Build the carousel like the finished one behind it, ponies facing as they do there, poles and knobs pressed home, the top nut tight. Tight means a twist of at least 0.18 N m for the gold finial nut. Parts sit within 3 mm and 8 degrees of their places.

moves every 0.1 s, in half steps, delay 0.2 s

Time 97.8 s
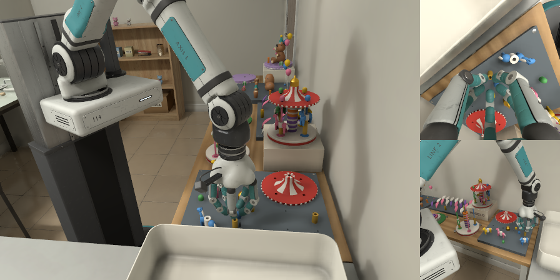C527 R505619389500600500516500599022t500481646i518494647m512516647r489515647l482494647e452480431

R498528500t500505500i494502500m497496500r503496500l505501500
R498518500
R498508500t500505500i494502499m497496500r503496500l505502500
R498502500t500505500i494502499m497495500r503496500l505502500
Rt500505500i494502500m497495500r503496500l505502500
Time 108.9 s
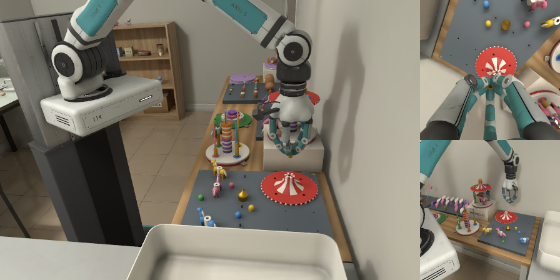C527 R542591423501600499549500587009t500488647i511496647m507511646r493511646l489497646e457474453

R456462613
R454478614
R454496616
R454510616
R456522615
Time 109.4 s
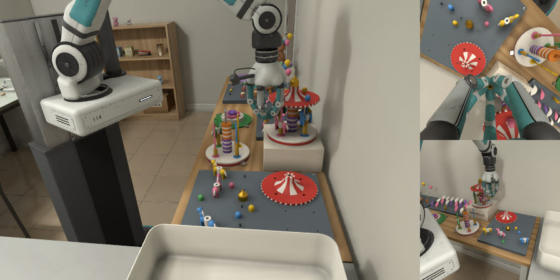C527 R531581453501600499549500587009t500488647i511496647m507511646r493511646l489497646e445463466

R454528612
R457532607
R461530597
R469522572
R479512545
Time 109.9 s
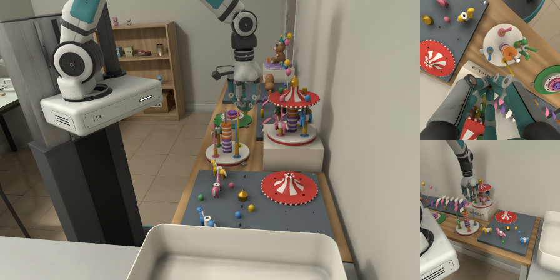C527 R520588483500600499549501587009t500488647i511496647m507511646r493511646l489497646e441461476

R491504521t500509495i488505492m494490493
hold
hold
hold
R496502497502500500500
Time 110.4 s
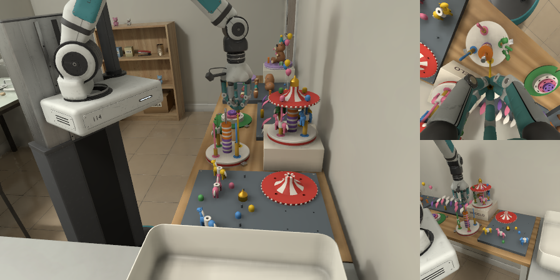C527 R517591491500600499549500587009t500488647i511496646m507511646r493511646l489497646e441461478

R495508495
R495512495
R496512499
R496512499
R496510499
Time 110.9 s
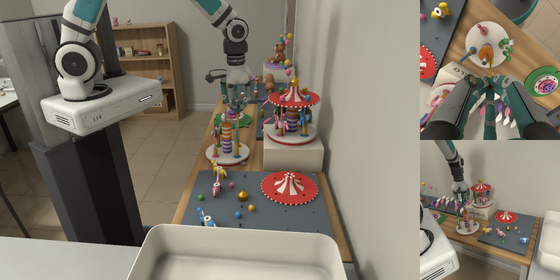C527 R517593491500600500549500587009t500488647i511496646m507511646r493511646l489497646e442462478

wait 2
R498498500
hold
R498500500t500508495i489505494r506490494l510503494
R498512500t500507496i491504495m495492495r505491495l509503495
R498526500499502504500i492504495m496492495r505492495l508502496
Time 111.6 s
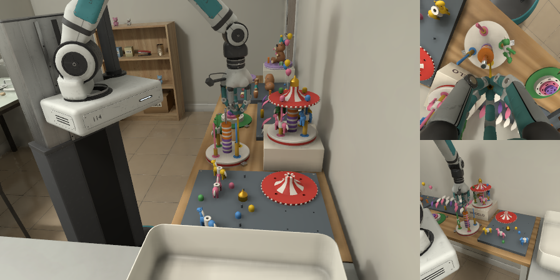C527 R517595491500600500549500587009t500488647i511496646m507511646r493511646l489497646e443462478

R500540500494502515500t500506497i492504495m497493496r505493496l507502496
R502550500488500524500i493504496r504493496l507502497
R504554503485498532500i493503496m497494496r504494496
R502554502485500534500t500505497m497494497l506502497
R502556500485500534500r504494497
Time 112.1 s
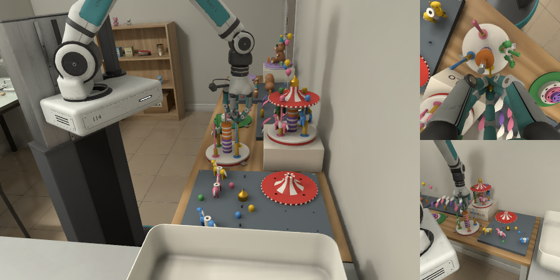C527 R517605491487599495549511587010t500488647i512497647m508511646r492511647l489496647e457472482

R502556500485500532500r503495497l505502497
R500554500486500526500r503495498
R498550500489500519500t500505498i494502497m498496498r502496499l503501498
R496540499494500511500t500502499i498501499m499499499r501499500l501501499
R494526499499500504500t500500499i500500499m500501500r500501500l499500500
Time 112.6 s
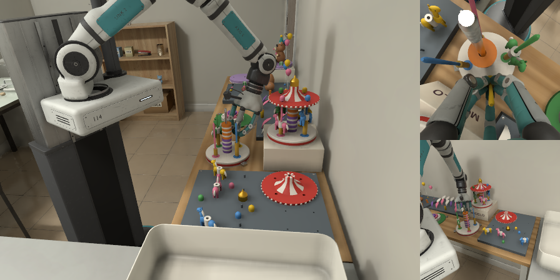C527 R518619491460590482542535584010t500487647i513496647m508511646r493510646l489496647e473492487

R494512497t500500499r500501500
Rt500499500i500500499m501501500r499501500l499500500
Rt500499500i501500500r499501500
R496500499t500497500i502499500m502502500r497503500l497499500
Rt500495500i504499500m503504500r496504500l496499500
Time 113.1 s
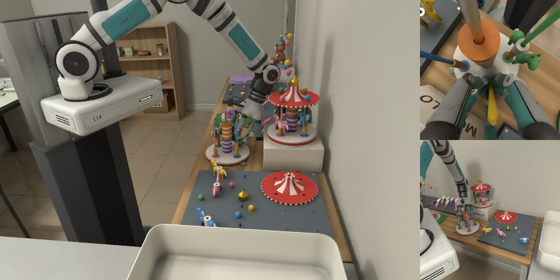C527 R517624491457588481541538583013t500486647i515496647m509513646r492512646l488496647e475495487

Rt500496500r496504500
R498494500t500498500i502499500m501502500r498503500
R498482500m500499500r500500501l498499500
R498464500
R498436500i500500499
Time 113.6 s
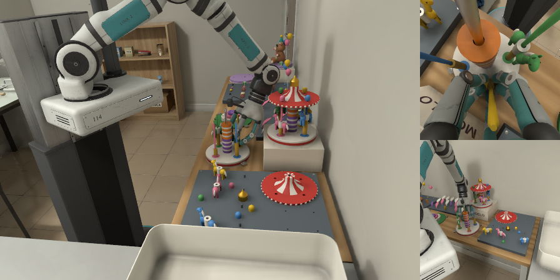C527 R517624491457588481541538583023t500481647i518495647m512516646r488516646l484495647e474494487

R498408500
R498388500
R496382497
R492382485502498498500
R487390468503498496500
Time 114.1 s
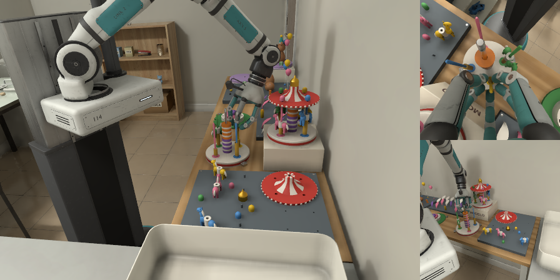C527 R517602491458589481541537583021t500481647i518494646m511515646r489515647l483494647e465481485

R476418436507496491500i499500500
R466454408510492485500t500499500i501499500m501502500r499501500l498500500
R460490391511490483500t500495500i504498500m503505500r497504500l495498500
R461516389511490483500t500492500i508497500m505507500r495507500l492497500
R462534391511490481500t500491499i508497500m505507500l491497500
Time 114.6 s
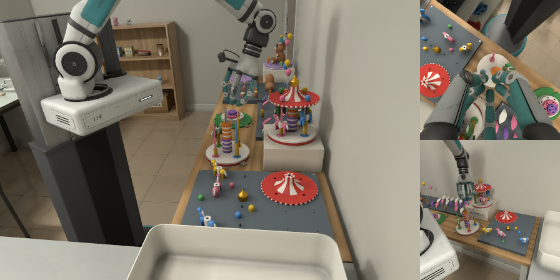C527 R512582475466593485540528587022t500481647i518494646m511515646r489516647l482494647e448465475

R464542393511490481500t500494500r496505500
R463548397509492483500
R463552399509492483500
R463556401509490481500
R464560403507490481500
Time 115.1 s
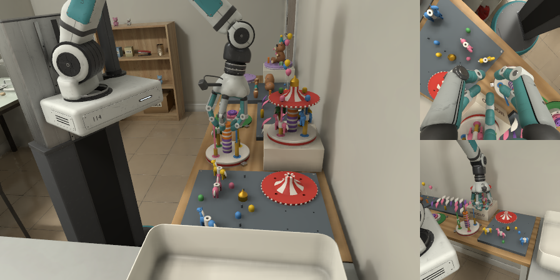C527 R503593447482598493536513592040t500471647i526491646m517523646r483523647l473491646e441461463

R468558408507492483500
R470554418506494487500
R477538440504494490500
R483524463501496492500
R492510485
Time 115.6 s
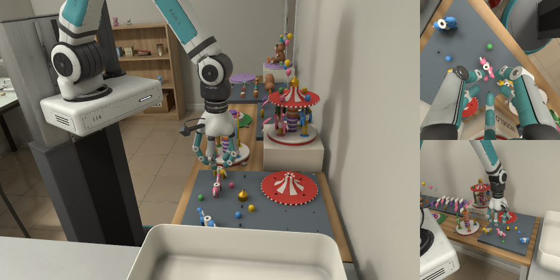C527 R495608423497600500530501595041t500471647i527491646m517523646r483523647l473491647e442464449

R497502495
hold
hold
R498508500
R496520501
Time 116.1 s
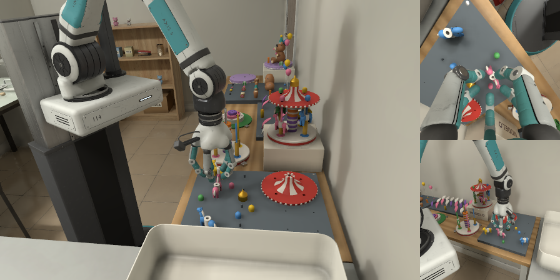C527 R495611420500600500529500596041t500471647i527491646m517523646r483523647l473491647e442465448

R498538502
R498550500
R498548500
R496534499t500502500i499501500m499500500r501498500l501501500
R496522499t500506500i496502500m497497500r503496500l505502500
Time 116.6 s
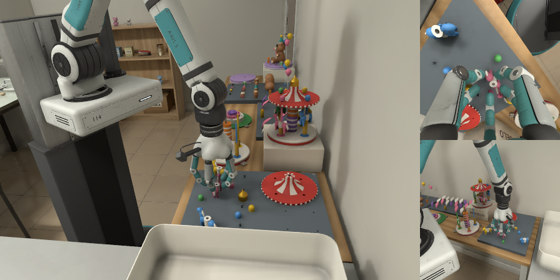C527 R495621420499600500529500596041t500471647i527491646m517523646r483523647l473491647e449470445

R496514499
R498506500t500506500i496502500m498497500r503496500l505501500
Rt500506500i495501500m498496500r504496500l505501500
Rt500506500i496501500m498496500r504496500l505501500
R498500500500502500500t500500499i495501500m497496500r501499499l505502500
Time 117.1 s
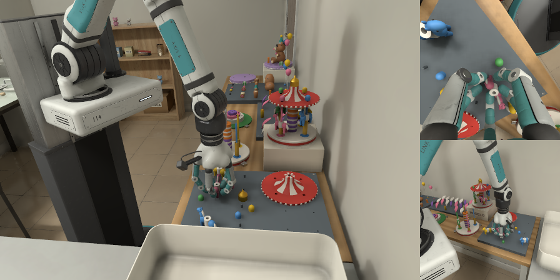C527 R494624420500600500529500596031t500478647i522493647m514520646r486519647l478493647e451472443

Ri495502500m500501500l505502500
Ri495502500l505502500
Ri495502500l505502500
Ri495502500l505502500
Ri499500500l506502500
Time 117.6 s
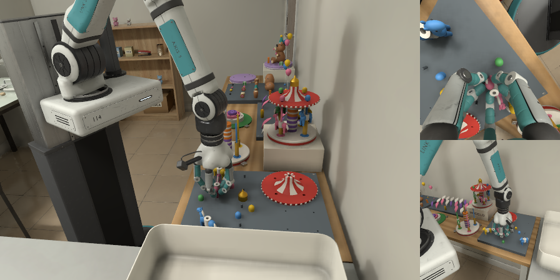C527 R495625420500600500529500596031t500478646i516495647m515520647r486519647l485495647e451473443

Rt500503499i495501497m497496498r503496498l505501497
R496496501t500506498i491503495m494492496r506492496l509503494
R496482501r505493496l508502494
R497462504500498498500t500504498m495494497
R500436524500486498500i491502495r505495497
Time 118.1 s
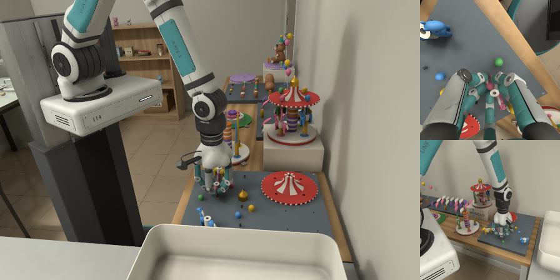C527 R494623420500600500530500596027t500480646i515496647m514518646r487517646l487496647e450472444

R500416551500474500500t500504498
R501402569498464500500m495494497
R502402579500460500500i490502494m494494496r506495496l509503495
R502408589500456500500
R503418596500452502500t500505497
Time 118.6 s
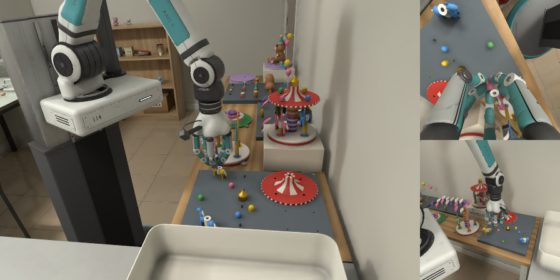C527 R495604432501600499509501600027t500479646i515496647m514518646r487517646l487496647e439462454

R504440608500446502500r506495497
R504464616502440500500
R504492618502440500500
R504512608502446500500
R503524573502462500500
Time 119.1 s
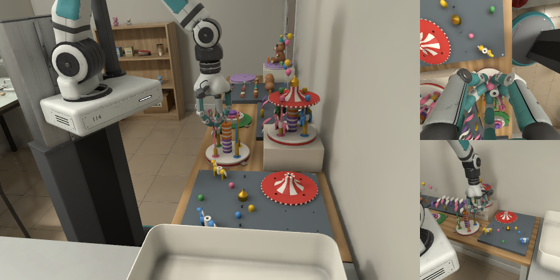C527 R497589463501600499457502590027t500480645i515496646m514518646r487517646l487496647e424454469

R501528535502480500500
R500518510
hold
hold
Ri490501495r507495496l508502495
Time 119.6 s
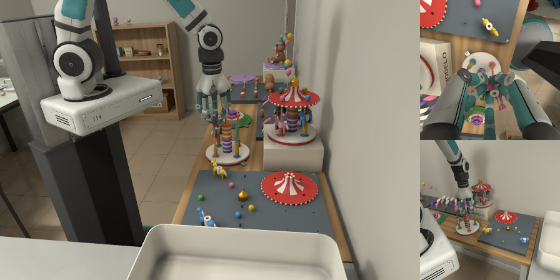C527 R497594473500600499441501581027t500480645i515496646m514518646r487517646l487496647e429455472

R498500500
R498506500498498500500
R498510500496496501500
R498512500
R496512497
R496512497
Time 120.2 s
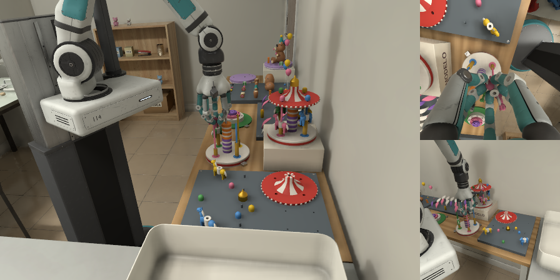C527 R497595473500600498440502580027t500480645i515495646m514518646r487517646l486496646e430456472

R498510500
hold
R498500500t500505498m494494496r507495497l508501496
hold
hold
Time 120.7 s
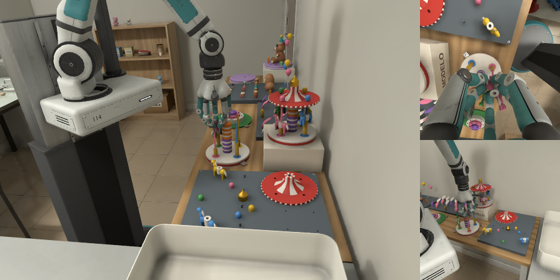C527 R498598473500600497440502580027t500480645i515495646m514518646r487517645l486496646e433457472

R496514497507500497500
R496534497515498496500
R497558495521498493500
R497572495526500492500
R497574495517502493500
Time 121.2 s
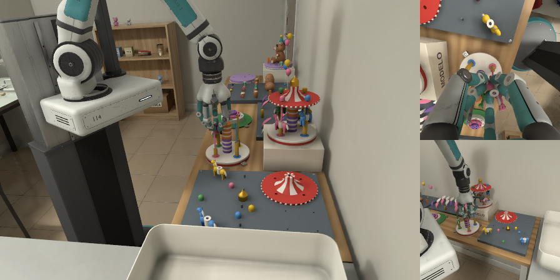C527 R497602473501600502439499579027t500479646i514495646m514518646r487517646l486495646e435458471

R496568497t500504498i492501496m495496497r506496497l506501497
R496548499502500498500t500501499i497500499m498498499r502498499l502500499
R498528500t500499500i501500500m501500500r500500499l500499500
R498512500
Rt500499500i501499500m501501500r500501500l499500500
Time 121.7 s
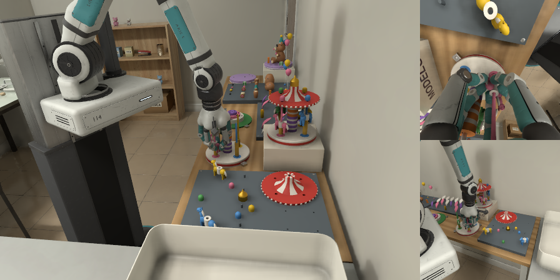C527 R497620473505599515439491579028t500479645i515495646m514518646r486517647l486495647e450466467

R496500499t500499500i501499500r500501500l499500500
Rt500497500i503499500m501503500r499502500l497499500
Rt500494500i507498500m503505500r497505500l494498499
Rt500494500i509497500r497505500l491497499
Rt500496501i508498500m501503500r498503500l491497500
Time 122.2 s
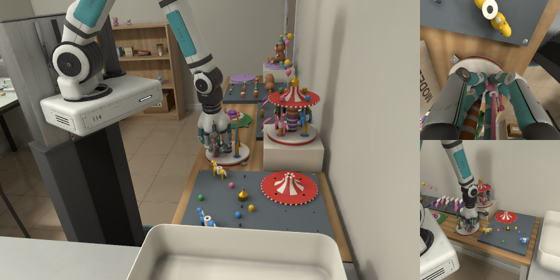C527 R497621473505599515439491579033t500476646i517494646m516520646r485519646l484495647e451467467

R498496500t500500501r500501501
R498484500m499499501
R498466500
R498434500
R498406500m499499500
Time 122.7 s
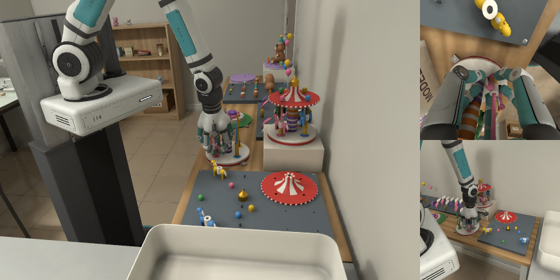C527 R497619473505599515439491579041t500472647i526492646m517523646r483523647l474492647e448465467

R499388494498498500500
R498384486
R503412456493494503500
R505454426489490504500t500499500i501499500m500501500l499500500
R510512410487488504500
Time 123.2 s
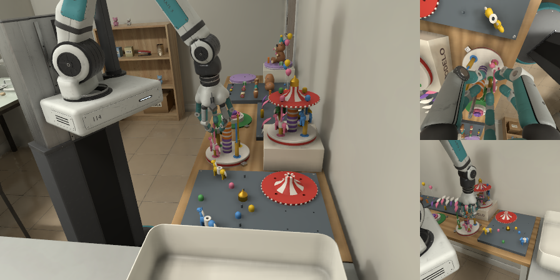C527 R497596472506599514439492579039t500473647i526492646m516522647r483523647l474491647e429455468

R508556408487488504500
R507582418487488504500
R505584430490490502500
R501566452492492501500
R501542470494494501500
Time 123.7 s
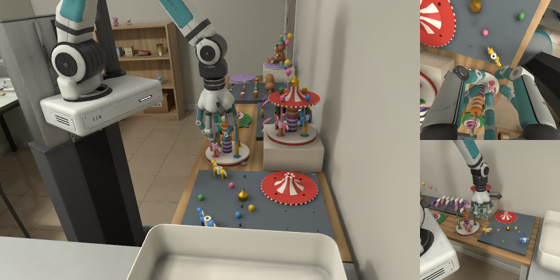C527 R500602448501600503431498572040t500472647i527491647m516523647r483523647l473491647e440461460

R498520486
hold
R498500500
hold
R498500500
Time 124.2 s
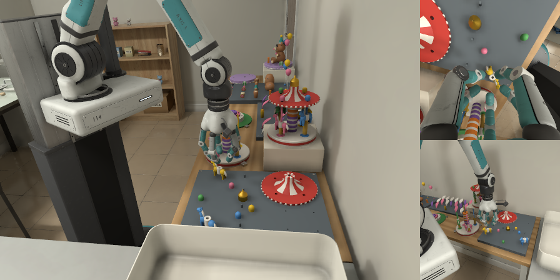C527 R500611442500600500428500570040t500472647i527491647m516523647r483523647l473491647e445464458

R498508500
R498518502
R498536502500502500500
R498550500
R496548499
R496536499t500502500i499501500m499498500r502498500l501500500
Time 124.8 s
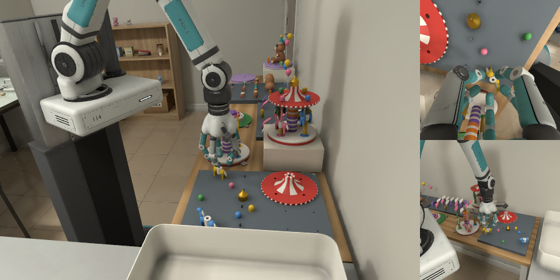C527 R500617443500600500429500570040t500472647i527491647m516523647r483523647l473491647e450468457

R496524499t500505500i496502500m497495500r504495500l505502500
R498514500t500505500
R498506500t500505500i495501500m497495500r504495499l505502500
Rt500505500i495501500m496495499r504495499l505502500
Rt500501500i495501500m499499499r501499499l505501500
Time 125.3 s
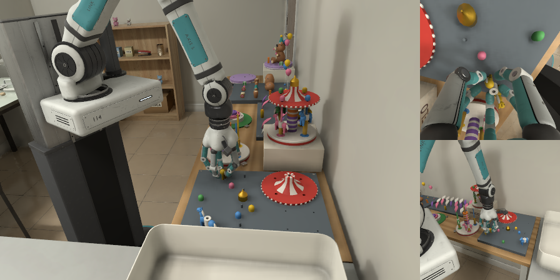C527 R500624442500600500429500570031t500476647i524492647m515519647r486519647l477493647e455471455

R498500500i495502500l505501500
Rt500500499i495502500l506502500
Ri495502500l505502500
Ri495502500m499500500l506502500
Ri494502500l506502500
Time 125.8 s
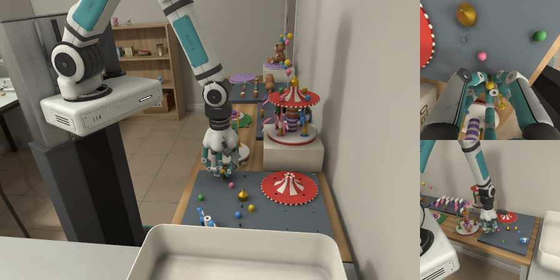C527 R500625442500600500429500570030t500477647i517494647m514518647r487518647l484495647e455472455

Rt500501499i497501498m498499499r501499499l503501498
Rt500505498i493502496m495495497r504495497l507502496
Rt500507497i490503493m493491495r507491495l510503493
R496486499
R498468502500502498500r506493496
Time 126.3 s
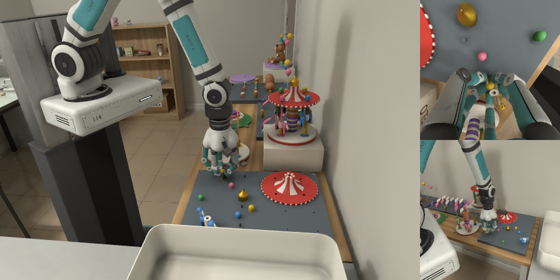C527 R500625442500600500429500570029t500478646i515496647m514518646r487518646l486496647e455472455

R500444512500524498500m494493496
R504426527500548500500
R509418536500566500500i490502495
R510420540500574500500
R510422540502576500500
